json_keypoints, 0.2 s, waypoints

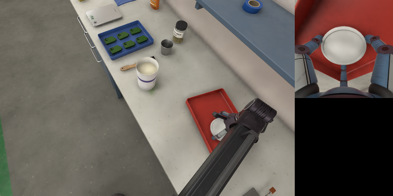R 286 -890 899, 0 0 -100, 14 -99 0, 110, tips 0 -65 147, 56 31 147, -52 29 147. Camera 321 -469 1607, 37 -23 -90, -49 -87 2
{"arm": {"points": [285.9, -889.3, 1019.3, 277.4, -825.5, 899.1, 295.0, -953.8, 899.5], "thumb": [0.0, -64.7, 147.3], "index": [56.3, 31.3, 146.8], "middle": [-51.6, 29.1, 147.2]}}

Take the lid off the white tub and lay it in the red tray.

{"arm": {"points": [285.7, -889.4, 1019.3, 277.2, -824.2, 899.0, 295.2, -955.2, 899.5], "thumb": [0.0, -66.1, 147.2], "index": [57.0, 32.2, 146.8], "middle": [-53.1, 30.4, 147.3]}}
